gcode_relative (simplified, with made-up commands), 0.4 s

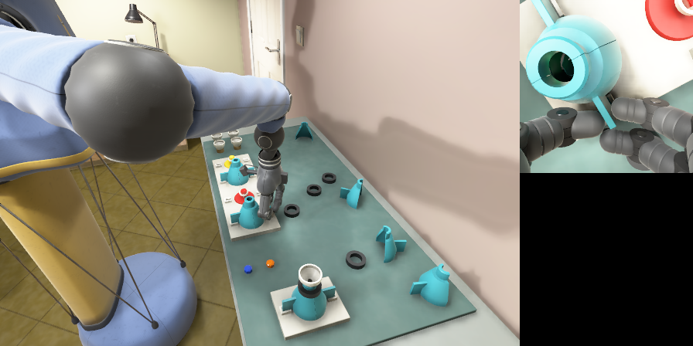R 650 -288 51, -2 4 -100, 46 89 2, 0, tips 0 -13 158, 15 14 161, -15 5 157. Base. Camera 551 -953 668, 9 81 -58, 99 -16 -6

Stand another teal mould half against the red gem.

G91 G1 X0.0 Y0.0 Z0.0 A0.0 B0.0 C0.0 S8.4
M100 (thumb) 0.0 -1.2 0.1
M100 (index) 0.0 -1.1 -1.0
M100 (middle) 0.0 7.2 2.1
